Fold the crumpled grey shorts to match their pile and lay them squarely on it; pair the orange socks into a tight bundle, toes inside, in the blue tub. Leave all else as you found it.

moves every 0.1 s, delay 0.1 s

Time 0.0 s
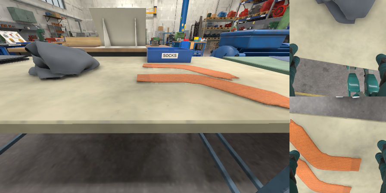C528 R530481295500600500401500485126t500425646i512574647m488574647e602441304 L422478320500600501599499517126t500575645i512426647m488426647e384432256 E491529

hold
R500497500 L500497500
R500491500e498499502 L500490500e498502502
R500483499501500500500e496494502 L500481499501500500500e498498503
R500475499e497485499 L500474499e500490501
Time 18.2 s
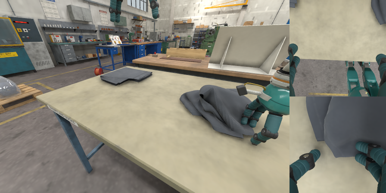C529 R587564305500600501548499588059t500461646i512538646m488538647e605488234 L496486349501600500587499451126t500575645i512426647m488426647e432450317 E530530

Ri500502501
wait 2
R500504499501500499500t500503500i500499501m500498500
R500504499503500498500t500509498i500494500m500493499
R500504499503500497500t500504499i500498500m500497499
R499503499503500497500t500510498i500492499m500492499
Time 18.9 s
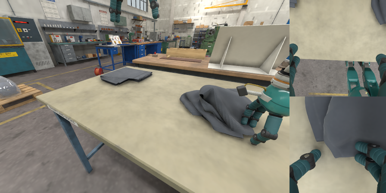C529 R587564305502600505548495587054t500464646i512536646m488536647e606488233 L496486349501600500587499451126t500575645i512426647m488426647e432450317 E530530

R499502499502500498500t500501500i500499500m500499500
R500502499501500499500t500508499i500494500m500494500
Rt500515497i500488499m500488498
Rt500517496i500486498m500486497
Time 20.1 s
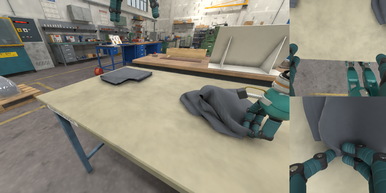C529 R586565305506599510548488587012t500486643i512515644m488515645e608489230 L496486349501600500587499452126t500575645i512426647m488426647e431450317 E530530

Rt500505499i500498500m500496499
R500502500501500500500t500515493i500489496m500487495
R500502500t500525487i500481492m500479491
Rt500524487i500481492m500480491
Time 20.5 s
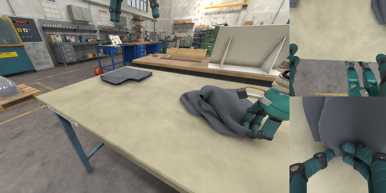C529 R586565305506599511548487587008t500488643i512514645m488513645e608489230 L496486349501600500587499451126t500575645i512426647m488426647e432450317 E530530

R500501499500500499500i500484493m500484493
Rt500518490m500483493
Ri500485493
R500501500501500500500i500484493
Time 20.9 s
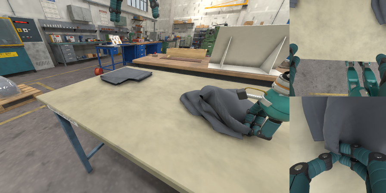C529 R586565305507599512548487587000t500496640i512508643m488508644e608489230 L496486349501600500587499451126t500575645i512426647m488426647e432450317 E530530

Rt500519489m500482492
hold
Ri500483492
Rt500520488m500481491
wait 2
R501495500i500482491
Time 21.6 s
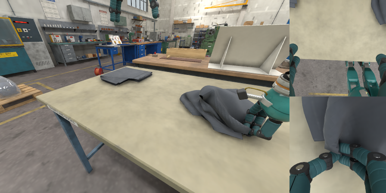C529 R586565305507599513548486587000t500496641i512507644m488508645e608489230 L496486349501600500587499452126t500575645i512426647m488426647e431450317 E530530

R502488501t500520487m500480490
R502485502
R502484502
R501484501
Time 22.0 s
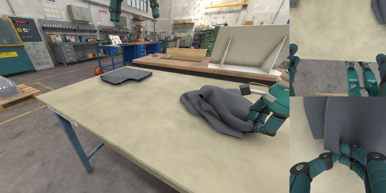C529 R587561305507599513548486587000t500496641i512507644m488508645e609487229 L496486349501600500587499451126t500575645i512426647m488426647e431450317 E530530

R502485501
R502486501
R503484501
R505479501
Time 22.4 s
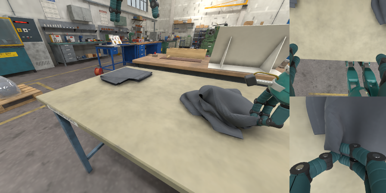C529 R588554306507599513548486587000t500496641i512507644m488508645e610484229 L496486349501600500587499451126t500575645i512426647m488426647e431450317 E530530

R508474501501500499500
R510472501e506482496
R511472501501500499500
R510472501502500499500
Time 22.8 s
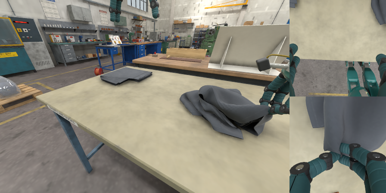C529 R591544306508599514548484586000t500496641i512507644m488508645e612478228 L496486349501600500587499451126t500575645i512426647m488426647e431450317 E530530

R510471501
R510472501501500499500
R511472502501500499500
R510472501502500499500
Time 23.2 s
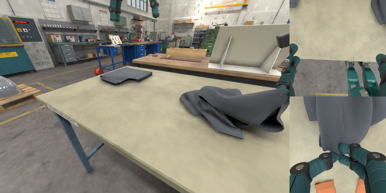C529 R595532307509598516548482586000t500496641i512507644m488508645e614471227 L496486349501600500587499452126t500575645i512426647m488426647e431450317 E530530

R510472501
R510472501501500499500
R510472502502500499500
R510472501502500499500e501484496
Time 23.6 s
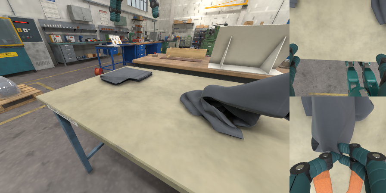C529 R600519308510598518547479586000t500496641i512507644m488508645e615466225 L496486349501600500587499452126t500575645i512426647m488426647e431450317 E530530

R510472501
R510472501501500499500
R510472501502500499500
R510471501502500499500
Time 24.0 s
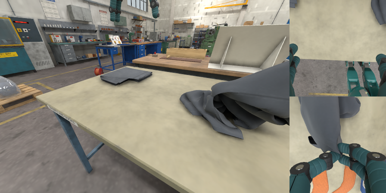C529 R604508308511597520547477585000t500496641i512507644m488508645e615460224 L496486349501600500587499451126t500575645i512426647m488426647e431450317 E530530

R510473501
R506484500501500499500
R502494501
hold
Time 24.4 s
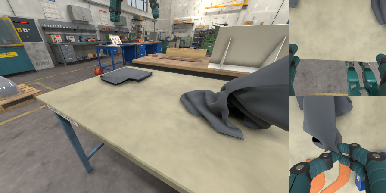C529 R608497309512597523547474585000t500496641i512507644m488508645e615455223 L496486349501600500587499451126t500575645i512426647m488426647e431450317 E530530

hold
R500500500
hold
hold
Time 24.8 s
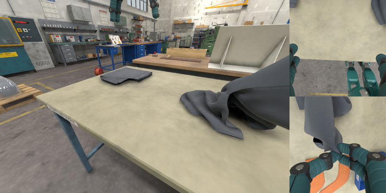C529 R608497309513596523547474584000t500496641i512507644m488508645e614455223 L496486349501600500587499452126t500575645i512426647m488426647e431450317 E530530

hold
E495500
E474498
E443495
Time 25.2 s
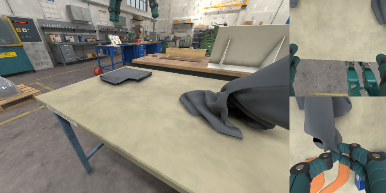C529 R607497310513596523546474585000t500496641i512507644m488508645e615455225 L494486349501600500588499452126t500575645i512426647m488426647e430450316 E529530

E412492
E395491
E396491
E418493
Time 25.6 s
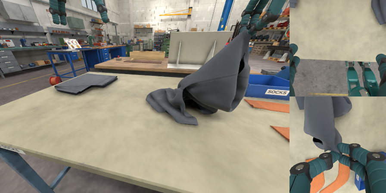C528 R572498340504596526513474596000t500496641i512507644m488508645e609456263 L453487337501600500599499486126t500575645i512426647m488426647e404451284 E509528

hold
hold
hold
hold
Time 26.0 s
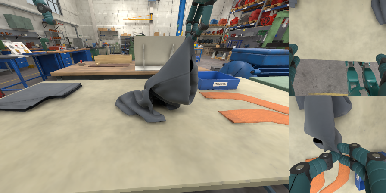C527 R546498352498596526492474596000t500496641i512507644m488508645e598457284 L430487323501600501600499508126t500575645i512426647m488426647e394451260 E496527

hold
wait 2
L509508502500507500500t500493500i500507500m500507500e503497502
L518517504500513501500t500488500i500512500m500512500e506499505
L522521506501516501500t500488500i500512500m500512500e508504508
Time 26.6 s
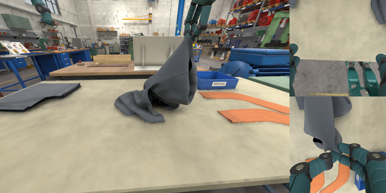C527 R545498352498596526492474596000t500496641i512507644m488508645e598457285 L431488323501600501600499505126t500574646i512427647m488427647e395451260 E496527

L522520506501516501500t500490500i500511500m500511500
L521520505501516501500t500493500i500511500m500511500
L521521505500516500500t500495500i500511500m500511500
L521520505501517500500t500495500i500511500m500511500
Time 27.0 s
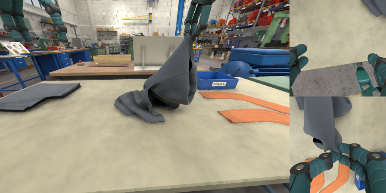C527 R545498352498596526492474596000t500496641i512507644m488508645e598457285 L440497325499600502598501481100t500560646i512443647m488443647e399453264 E496527

L521519505501516501500t500494500i500511500m500511500
L522520505501516501500t500493500i500510500m500510500
L521520506501516500500t500492500i500504500m500504500
L521520505501516500500t500491500i500504500m500504500
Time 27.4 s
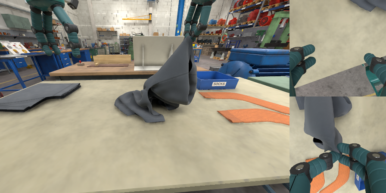C527 R545498352498596526492474596000t500496641i512507644m488508645e598457285 L449506328498600503591503458080t500553646i512456647m488456647e403458269 E496527

L521520505501516501500t500491500
L521519505500516501500t500499500i500504500m500504500
L521519506501516501500t500489499i500513499m500513499
L521520506501516500500t500497500i500501500m500501500
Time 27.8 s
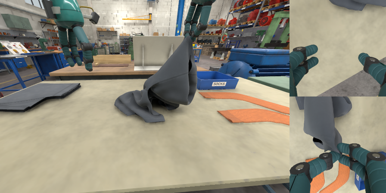C527 R545498352498596526492474596000t500496641i512507644m488508645e598457285 L458514330498600504578504437068t500544646i512459647m488459647e409462273 E496527

L521520505501516500500t500488498i500507499m500507499
L521520505501516501500t500502500i500494500m500494500
L521520505501516501500
L522520505501516501500
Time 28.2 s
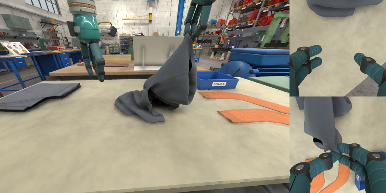C527 R545498352498596526492474596000t500496641i512507644m488508645e598457285 L467523333498600506561506421054t500536645i512465646m488465646e416467276 E496527

L521519505501516501500
L521520505501516500500
L521520506501516500500
L522520506501516501500
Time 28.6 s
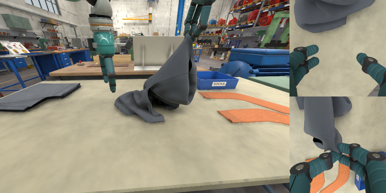C527 R545498352498596526492474596000t500496641i512507644m488508645e598457285 L476532335498600507540507409064t500541646i512460647m488460647e423471279 E496527

L521519505501516501500
L521520505501516501500
L520519505501515500500
L512511503500509500500
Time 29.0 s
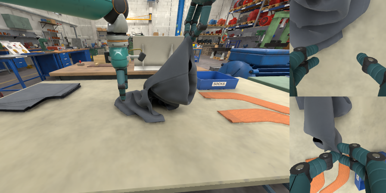C527 R545498352498596526492474596000t500496641i512507644m488508645e598457285 L486540338499600508517508402064t500541646i512460647m488460647e432476281 E496527

L504503501
hold
hold
L499506500500493500500t500496500i500504500m500504500
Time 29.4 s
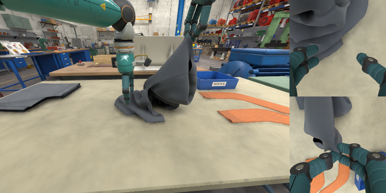C527 R545498352498596526492474596000t500496641i512507644m488508645e598457285 L489543339499600508509508401064t500541646i512460647m488460647e436477282 E496527

L497513500500487500500t500495500i500505500m500505500
L497516500500484500500t500495500i500505500m500505500
L496515501500483500500
L496515501500483500500t500488498i500509499m500509499
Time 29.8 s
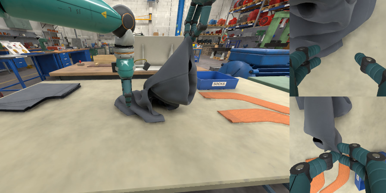C527 R545498352498596526492474596000t500496641i512507644m488508645e598457285 L488547339498600508524508403056t500537646i512464647m488464647e436480282 E496527

L497515501500484500500t500496499i500503500m500503500
L497515501499484500500t500501500i500500501m500500501
L497515501499484500500i500497501m500497501
L497515500500484499500i500498500m500498500
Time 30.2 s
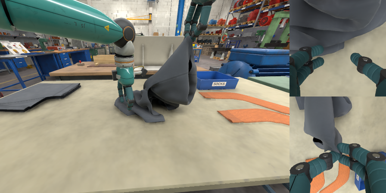C527 R545498352498596526492474596000t500496641i512507644m488508645e598457285 L486554339496600506547508412046t500531645i512468647m488468647e438483281 E496527

L497514500500485499500
L498513501500490500500
L500511501
L501509501
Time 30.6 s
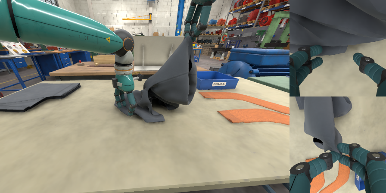C527 R545498352498596526492474596000t500496641i512507644m488508645e598457285 L485560339496600505564507423051t500535645i512467647m488466647e440487281 E496527

L501509502
L502509501
L501508501
L501507501
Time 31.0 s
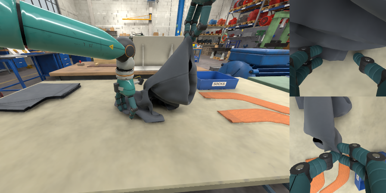C527 R545498352498596526492474596000t500496641i512507644m488508645e598457285 L486564340496600505564507424051t500535645i512466646m488466647e442489281 E496527

hold
hold
L500506500
hold
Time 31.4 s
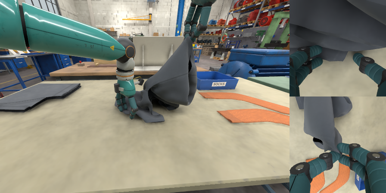C526 R545499352498596526492474596000t500496641i512507644m488508645e598457285 L486564340496600505564506423051t500535645i512466646m488466647e442489281 E496527

Lt500501501
hold
Li500500501
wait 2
L500505500502500502500t500501501
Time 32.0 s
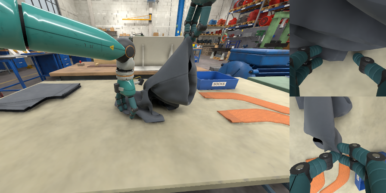C526 R545498352498596526492474596000t500496641i512507644m488508645e598457285 L486564340496600505564506423051t500534645i512466647m488466647e442489281 E496527

L500504500503500503500t500495499i500505499m500505499
L500504500t500484497i500512498m500512498
L500504501502500502500t500480495i500515496m500515497
Lt500474492i500520495m500520495
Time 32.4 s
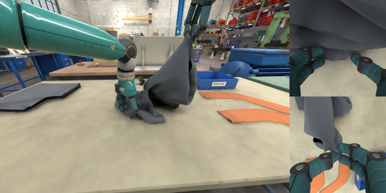C527 R545498352498596526492474596000t500496641i512507644m488508645e598457285 L486564340494600507564509423037t500526644i512472646m488473645e442489281 E496527

Lt500475489i500523493m500522493
L500501499501500501500t500482493i500518495m500517495
Lt500493500i500510499m500509499
Lt500501504i500503502m500502502
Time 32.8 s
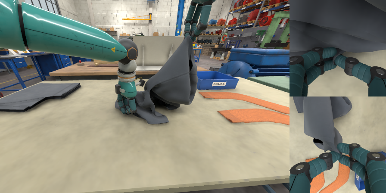C527 R545498352498596526492474596000t500496641i512507644m488508645e598457285 L486565340492599509564512424000t500504636i512490641m488492641e442489281 E496527

L500501500501500500500t500503505i500502502m500500502
L500502500501500501500t500504504i500501501
Lt500504503i500500501m500499501
Lt500504502i500498501m500498501
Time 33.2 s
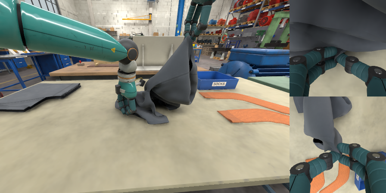C527 R545498352498596526492474596000t500496641i512507644m488508645e598457285 L486564340492599510563513424000t500507641i512491644m488491643e441489281 E496527

Lt500507504i500494503m500494503
L500502500501500501500t500502502i500498502m500498502
Lt500496499i500503500m500504499
Lt500485493i500512496m500514495
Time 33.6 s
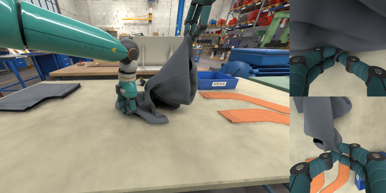C527 R545498352498596526492474596000t500496641i512507644m488508645e598457285 L486564340491599511563515424003t500508643i512489645m488488646e442488281 E496527

Lt500478487i500519491m500520490
L500503499t500479487i500519491m500518491
L500503499500500501500t500479487m500517491
hold
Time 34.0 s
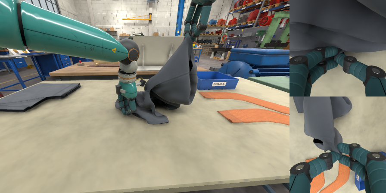C527 R545498352498596526492474596000t500496641i512507644m488508645e598457285 L486564340490599512563515424000t500504642i512492644m488494644e442488281 E496527

hold
L500503499500500500500
hold
hold
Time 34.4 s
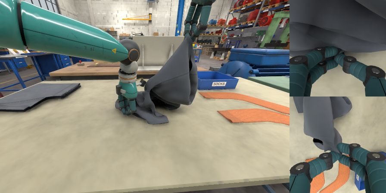C527 R545498352498596526492474596000t500496641i512507644m488508645e598457285 L486564340490599513563516424000t500504641i512492644m488494644e442488281 E496527

hold
hold
L496497498
L492491498
L491486499
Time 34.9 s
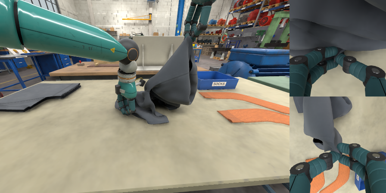C527 R545498352498596526492474596000t500496641i512507644m488508645e598457285 L485563340490599512563516424000t500504642i512492644m488494644e440488281 E496527

L492485498i500519491
L492486497
L491487498
L492487499
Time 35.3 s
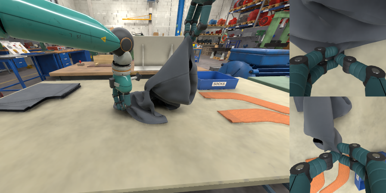C527 R545498352498596526492474596000t500496641i512507644m488508645e598457285 L481557339490599512563516424000t500504642i512492644m488494644e435484281 E496527

R500500500 L491485499
R501498500 L489481500500503501500m500516492
R501495501501500500500 L487477501501506501500
R501494501 L486476502502507501500
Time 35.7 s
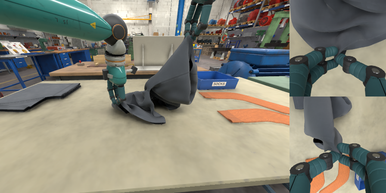C527 R545498352498596526492473596000t500496641i512507644m488508645e598456285 L477550339490599513561517422000t500504642i512492644m488495644e430480281 E496527

R501495501502500500500 L486476502502507501500t500479487
R501495501 L486475502502507501500
R501494501502500500500 L486474502502507501500
R501494501 L486474503502507501500m500517492
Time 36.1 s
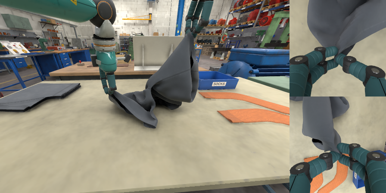C527 R546495353498596529492471595000t500496641i512507644m488508645e599456284 L471539340490598518552520417000t500504642i512492644m488495644e423474279 E496527

R501494501502500501500 L485475503502507501500m500517491
R501494501 L485476502502507501500
R501494501501500500500 L486475502502507501500i500520490
R501494501502500500500 L486475502502506501500
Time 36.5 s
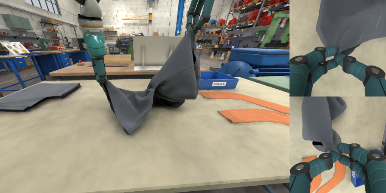C527 R546492353497595531492469595000t500496641i512507644m488508645e599455284 L465528341491597522543524413000t500504642i512492644m488495644e417468277 E496527

R501495501 L486475503503506501500
R501495500502500500500 L486475503503507501500t500478486
R501494500 L486475502502507501500
R501494501502500500500 L485475502502507502500
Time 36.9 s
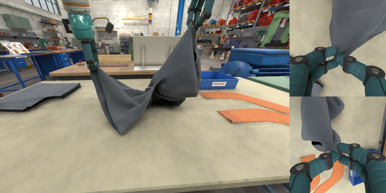C527 R547490354497594534492466594000t500496641i512507644m488508645e600454283 L459517342492596527534528410000t500504642i512492645m488495644e411462274 E496527

R501494502 L486474503502507501500
R501494501501500500500 L486475503502507501500
R501494501502500500500 L485475503502507501500
R501494501 L486475502502507501500
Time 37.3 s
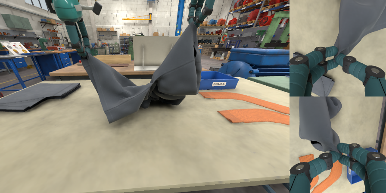C527 R547488354497593535492464593000t500496641i512507644m488508645e600453283 L453506343493595531524531408000t500504642i512492645m488495644e407457271 E496527

R502493501502500501500 L486473502503506501500
R502486502504500501500e504492496 L488472503505505501500
R503480503506501500500 L491470504506503501500
R503475503506501500500 L493468505507501501500
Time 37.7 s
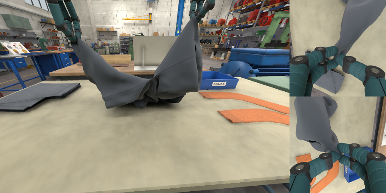C527 R548483355496591540492460591000t500496641i512507644m488508645e601451282 L447494344494593537515537408000t500504642i512492645m488495644e403452267 E496527

R504476503506500501500 L493469505507501501500
R504475504507500501500 L492468505508501501500
R504476504507500500500 L492468505508501501500
R503475503507500500500 L492468505507502501500
